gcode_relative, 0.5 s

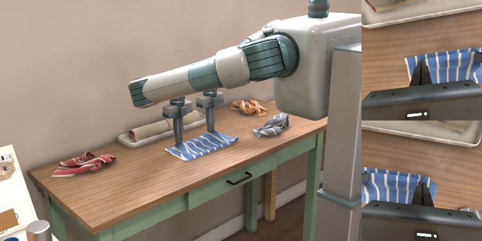R 634 -78 899, 0 0 -100, -1 -100 0, 2. L 636 110 901, 0 0 -100, -1 -100 0, 3. Base. Camera -717 1181 1622, 73 -59 -34, -64 -77 -4

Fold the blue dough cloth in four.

T1 G91 G1 X7.1 Y-0.2 Z-7.2 A0.0 B0.0 C0.0 S2.1
T2 G91 G1 X6.5 Y-0.9 Z-8.2 A0.0 B0.0 C0.0 S2.6
